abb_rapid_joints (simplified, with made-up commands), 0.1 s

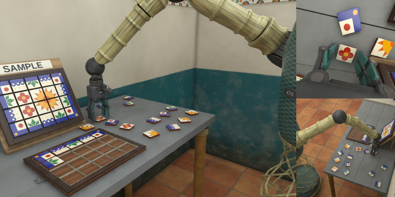R joints 124 10 -5 79 -2 -44 40, 871 -381 29, 0 0 -100, 76 65 0, 64. Torso joints 620. Base. Camera 722 671 410, -8 -96 -28, -100 9 -1
MoveAbsJ [123.5,9.9,-5.4,79.0,-1.7,-43.9,39.7], v10, fine, tool0;
g_MoveTo 64.4;
Set_torso [620.4];
Set_base [0.0,0.0,0.0];

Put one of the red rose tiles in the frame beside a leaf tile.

MoveAbsJ [123.1,9.9,-5.3,78.9,-1.7,-43.5,39.5], v40, fine, tool0;
